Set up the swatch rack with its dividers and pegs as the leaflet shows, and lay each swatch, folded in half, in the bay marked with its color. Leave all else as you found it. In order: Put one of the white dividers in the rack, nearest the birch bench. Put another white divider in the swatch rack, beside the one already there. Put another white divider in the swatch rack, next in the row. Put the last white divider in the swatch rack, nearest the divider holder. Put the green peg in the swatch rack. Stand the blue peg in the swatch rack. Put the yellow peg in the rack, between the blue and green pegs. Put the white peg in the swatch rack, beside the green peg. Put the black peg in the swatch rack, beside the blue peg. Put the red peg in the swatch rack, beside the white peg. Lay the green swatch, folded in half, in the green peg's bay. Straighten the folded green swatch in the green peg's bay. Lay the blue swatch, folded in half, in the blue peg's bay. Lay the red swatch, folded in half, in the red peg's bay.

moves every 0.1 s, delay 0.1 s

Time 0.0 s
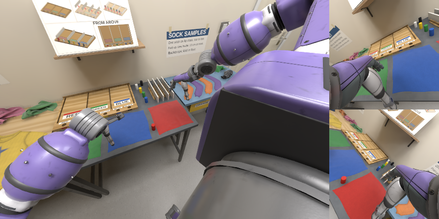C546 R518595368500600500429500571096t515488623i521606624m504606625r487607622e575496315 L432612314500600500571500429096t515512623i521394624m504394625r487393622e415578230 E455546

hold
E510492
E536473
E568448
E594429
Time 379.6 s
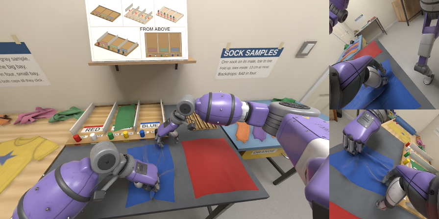C536 R506610333520598502402520495053t515514625i523583626m506582625r490540567e587550308 L485617289500600500400500495000t519450622i524435625m505449625r490457556e414582236 E472536

R510504502500500499500
R505503501
R502501500
hold
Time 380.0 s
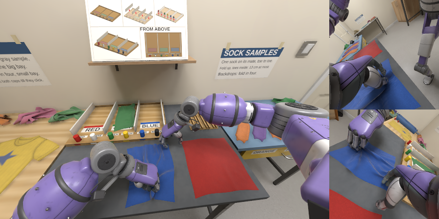C536 R510611334521598502402521495052t515514625i523581626m506581625r490540567e590549306 L485617289500600500400500495000t519450622i524435625m505449625r490457556e414582236 E472536

hold
hold
R500504500
R500508500
R500509500
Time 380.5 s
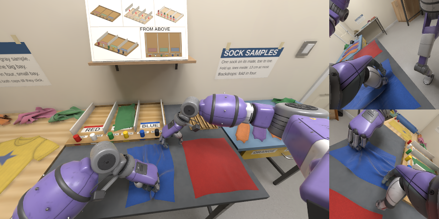C536 R510612334521598502402521495052t515514625i523581626m506581625r490540567e590549306 L485617289500600500400500495000t519450622i524435625m505449625r490457556e414582236 E472536

R500508500500500501500
R500505500
hold
hold
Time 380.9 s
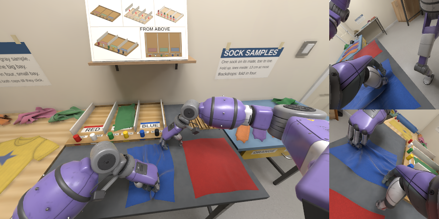C536 R510615334520598502402520495052t515514625i523581626m506581625r490540567e590550306 L485617289500600500400500495000t519450622i524435625m505449625r490457556e414582236 E472536

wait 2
R500501500
hold
R500502501
R502502501
R505501501
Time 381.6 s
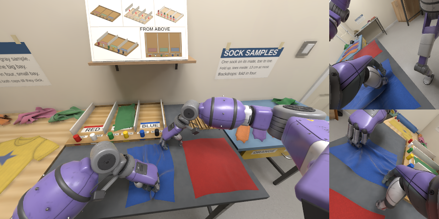C536 R510616334520598502402520495052t515514625i523581626m507581625r490540567e590551306 L485617289500600500400500495000t519450622i524435625m505449625r490457556e414582236 E472536

R506501501
R507502501i500498500
R507501501
R507501501i500496499
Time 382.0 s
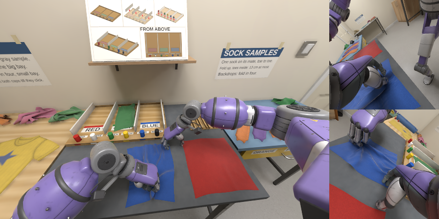C536 R512616335520598502402520496053t515514625i524583626m507581625r490540567e591550305 L485617289500600500400500495000t519450622i524435625m505449625r490457556e414582236 E472536

R507502502
R506501502i500497499
R506501501
R506501501i500500501
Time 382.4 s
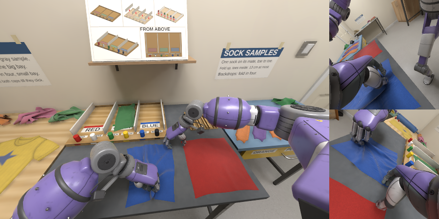C536 R515616335520598502402520495051t515514625i524579625m507581625r490540567e593549304 L485617289500600500400500495000t519450622i524435625m505449625r490457556e414582236 E472536

R507501501i500501501
R507501501m499498500
R507502502
R507502502m500499500
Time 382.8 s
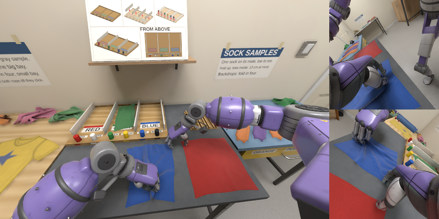C536 R518616335520598502402520495052t515514625i524582626m506580625r490540567e594549303 L485617289500600500400500495000t519450622i524435625m505449625r490457556e414582236 E472536

R507502502
R507501501i499496500
R505501501i499495500
Ri499494500m500501500
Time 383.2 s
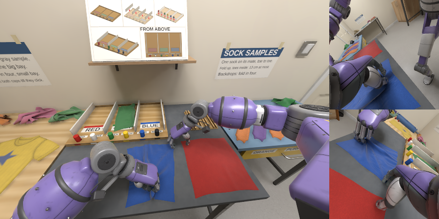C536 R520616336520598502402520495053t515514625i524583626m506580625r490540567e596548302 L485617289500600500400500495000t519450622i524435625m505449625r490457556e414582236 E472536

Ri499494499
hold
hold
R500500500i500502501
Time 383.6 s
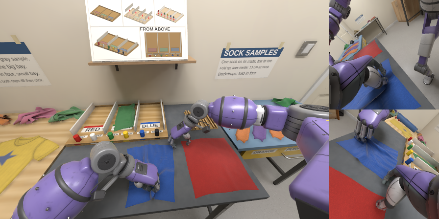C536 R520616336520598502402520495050t515514625i523577625m506581625r490540567e596548302 L485617289500600500400500495000t519450622i524435625m505449625r490457556e414582236 E472536

hold
hold
R500494500i501502500
R498487500
R489486498500500501500
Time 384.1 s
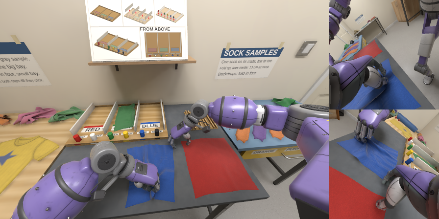C536 R520615336520598502402520495051t515514625i523579626m506581625r490540567e596547302 L485617289500600500400500495000t519450622i524435625m505449625r490457556e414582236 E472536

R480490496499500503500
R473494495499500505500
R470498495500500505500
R469499495500500505500
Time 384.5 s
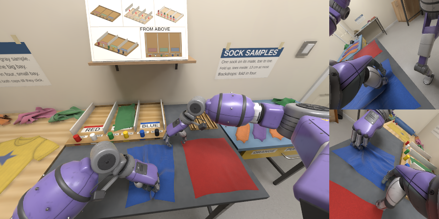C536 R513610335516599501401516495052t515514625i524580626m506581625r490540567e593548304 L485617289500600500400500495000t519450622i524435625m505449625r490457556e414582236 E472536

R471499495500500505500
R471500495500500505500
R470500495499500505500
R470500495499500505500
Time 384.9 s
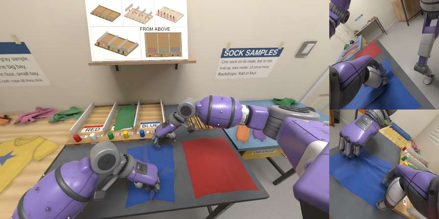C536 R499610332509600501401509495052t515514625i524580626m506581625r490540567e587553307 L485617289500600500400500495000t519450622i524435625m505449625r490457556e414582236 E472536

R471500495500500505500e484506507
R476500496500500505500
R483499497
R492500498500500502500
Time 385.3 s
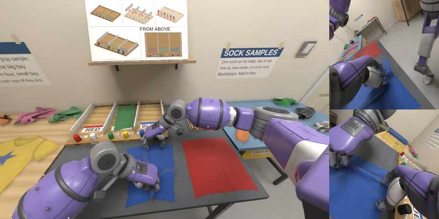C536 R487610330502600500400502495052t515514625i524580626m506581625r490540567e580556310 L485617289500600500400500495000t519450622i524435625m505449625r490457556e414582236 E472536

hold
hold
R500500500
hold
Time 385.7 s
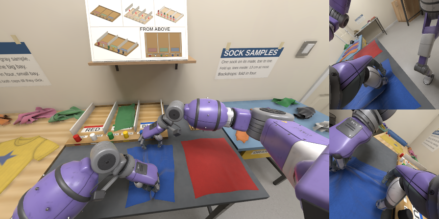C536 R484610330500600500400500495052t515514625i524580626m506581625r490540567e578557311 L485617289500600500400500495000t519450622i524435625m505449625r490457556e414582236 E472536

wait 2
R499502499500499500500t500496500i500503500m500503500
R497504498500498501500
R496507497499497501500
R496509497499497501500
R496510498500498501500
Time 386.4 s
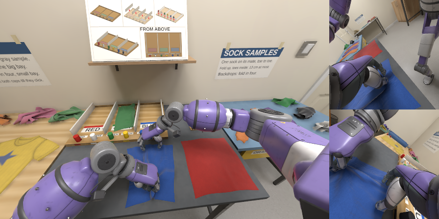C536 R483612329499600500400499493058t515510625i524583626m506583625r490540567e578558311 L485617289500600500400500495000t519450622i524435625m505449625r490457556e414582236 E472536

R497510498500498501500
R499509499
R500507500
R500504500
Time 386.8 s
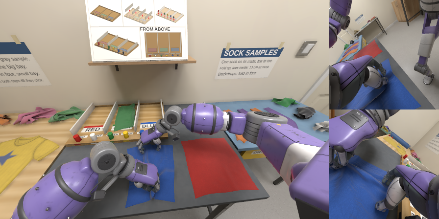C536 R482616328498600499401498490058t515510625i524583626m506584625r490540567e576560310 L485617289500600500400500495000t519450622i524435625m505449625r490457556e414582236 E472536

hold
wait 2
R500501500
hold
R500502500
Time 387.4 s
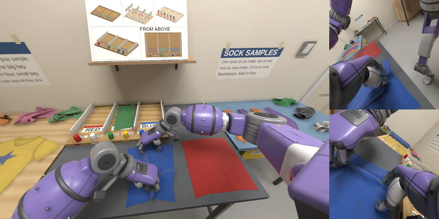C536 R482617328498600499401498490058t515510625i524583626m506584625r490540567e576560310 L485617289500600500400500495000t519450622i524435625m505449625r490457556e414582236 E472536

R500502500
hold
hold
Rt500505500i500495500m500495500
R500502500
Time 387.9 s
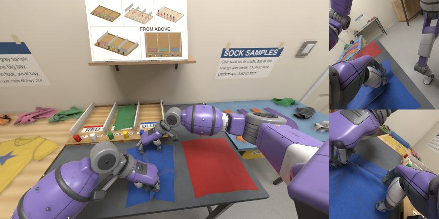C536 R482617328498600499401498490058t515510625i524583626m506583625r490540567e576561310 L485617289500600500400500495000t519450622i524435625m505449625r490457556e414582236 E472536

Ri500495500m500495500
R500502500t500505500i500495500m500495500
Ri500494500m500495500
Rt500500499i500494500m500495500
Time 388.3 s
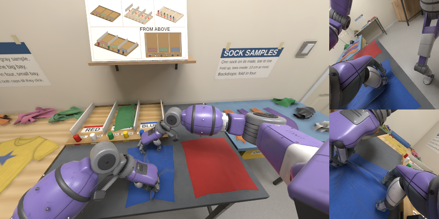C536 R482617328498600499401498490050t515511625i524576626m506576625r490540567e576560310 L485617289500600500400500495000t519450622i524435625m505449625r490457556e414582236 E472536

Ri500494500m500495500
Ri500494500m500495500
Rt500501501i500494500m500495500
Rt500501501i500493500m500495500
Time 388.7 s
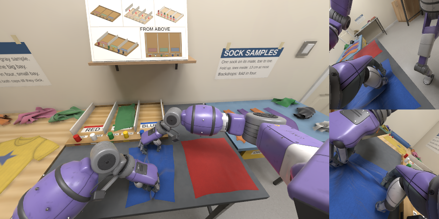C536 R482618328498600499401498490045t515510624i524570626m506570625r490540567e576561310 L485617289500600500400500495000t519450622i524435625m505449625r490457556e414582236 E472536

Ri499493500m500495500
Ri499493500m500495500
Ri500493500m500495500
Ri500493499m500495500
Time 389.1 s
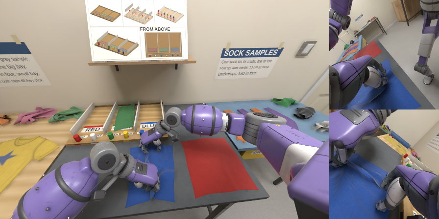C536 R482617328498600499401498490038t515510625i524562626m506564625r490540567e576561310 L485617289500600500400500495000t519450622i524435625m505449625r490457556e414582236 E472536

Ri500492499m500495500
Ri500492499m500495500
Ri500494500m500494500
Ri500494500m500494500
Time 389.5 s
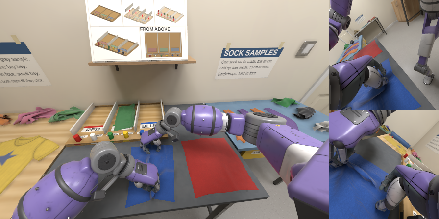C536 R482617328498600499401498490031t515510625i524554626m506559626r490540567e576561310 L485617289500600500400500495000t519450622i524435625m505449625r490457556e414582236 E472536

R501503500i499494499m500494500
Rm500493499
R502503500t500511499i499497499m500496498r500500499
R502503500t500518498i499495498m499493496r500500497
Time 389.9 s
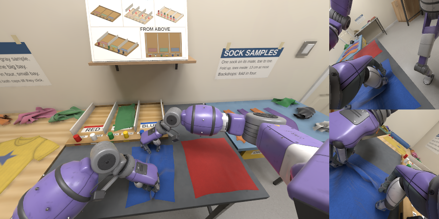C536 R482617328497600500401497490025t515511625i523547625m507554626r490540567e576561310 L485617289500600500400500495000t519450622i524435625m505449625r490457556e414582236 E472536

Rt501525496i497492496m499491495
Rt501524495i497492496m499491496r500500497
Rt501517496m499494498r500500497
Rm500496499r500500497
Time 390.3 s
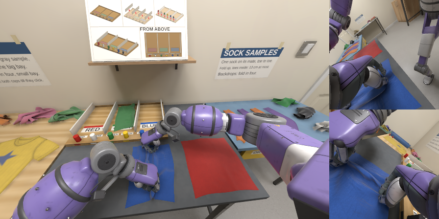C536 R482618328498600499401498490000t515529622i521542622m506544621r490540563e576561310 L485617289500600500400500495000t519450622i524435625m505449625r490457556e414582236 E472536

Rt501511498m500497500r500500497
R500502500t502512497i499496498m500496499r500500497
Rt501513497
Rt501513497m499495499r500501497
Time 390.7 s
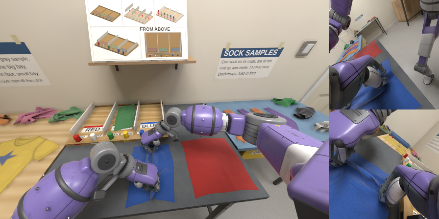C536 R482618328498600499401498490000t515531623i522543623m506543622r490540559e576561310 L485617289500600500400500495000t519450622i524435625m505449625r490457556e414582236 E472536

hold
hold
Rt501513496r500501499
R500500500
R501500500r500502499
